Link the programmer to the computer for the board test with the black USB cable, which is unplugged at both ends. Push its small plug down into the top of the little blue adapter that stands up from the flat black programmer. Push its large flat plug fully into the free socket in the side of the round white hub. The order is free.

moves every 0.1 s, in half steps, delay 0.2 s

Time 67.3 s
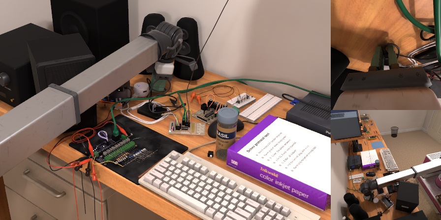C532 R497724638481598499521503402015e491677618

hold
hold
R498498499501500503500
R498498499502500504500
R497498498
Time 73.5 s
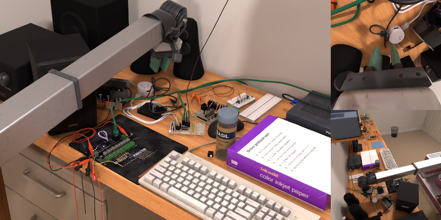C532 R497706639477597507408481466024e493661615

R488494499484604513505
R488496499484604516500
R489498502484604516506
R489498502484604516500
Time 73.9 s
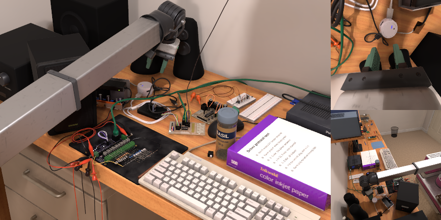C532 R495706639476596513412472538036e492661612

R487498501486604517507
R488498499486606517500
R487500501486606520509
R486502503487604523500
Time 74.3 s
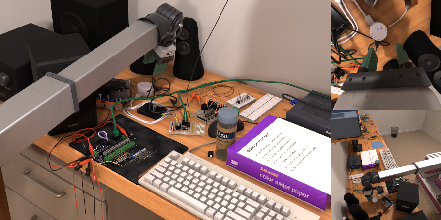C532 R493706639477595521464472589049e489662609

R487504501489602524510
R487504501490604522500
R487506501490604522508
R487512501490600525500
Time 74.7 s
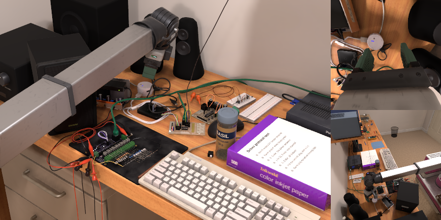C532 R491708640480594528537480591068e486664606

R487516501492594526504
R488516499493578522500
R488514499494558515500
R493508500497534508500
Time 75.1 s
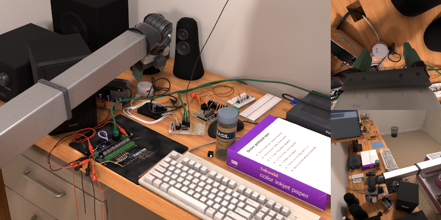C532 R489711640485593534586496550080e481667603

hold
hold
hold
R498506499
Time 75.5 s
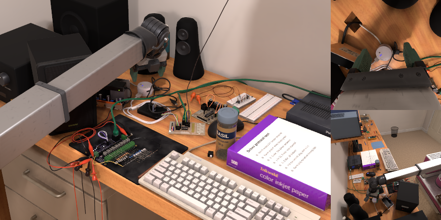C532 R488712640486593535593500537080e480669602

R498516499
R499526502
R499530502
R498530499
R498526499
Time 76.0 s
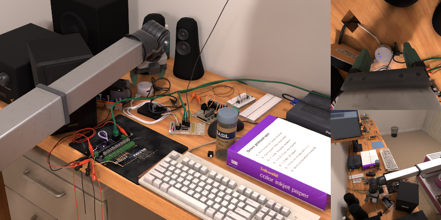C532 R488717640486593535593500537080e480674603

R498520499
R498516499
hold
hold
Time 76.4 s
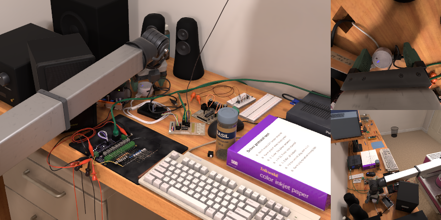C532 R488723640486593535593500537080e480678602

hold
hold
R497496501500500500497
hold
hold
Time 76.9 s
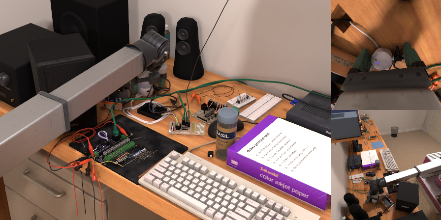C532 R488723640486593535593500537080e480679602

R498496499500500500497
hold
R498496499500500500497
hold
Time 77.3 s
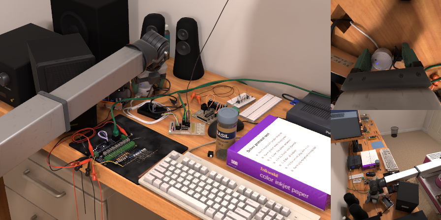C532 R488724640486593535593500537073e480679602

R500496500500500500497
hold
R498496499500500500497
hold
R498496499500500500497
hold
R498496499500500500497
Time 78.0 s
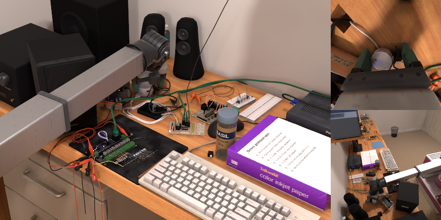C532 R488724640486593535593500537072e480679602

hold
R497496501500500500497
hold
R498496499500500500497
R498496499
R498496499500500500497
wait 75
R498496499500500500492
hold
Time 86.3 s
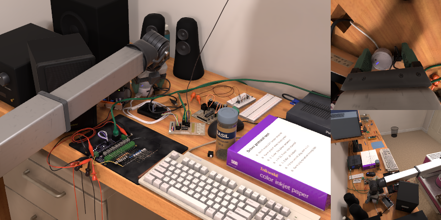C532 R488724640486593535593501537072e480679602

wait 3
R499496502501500498492
hold
R498496499500500500492
R498496499
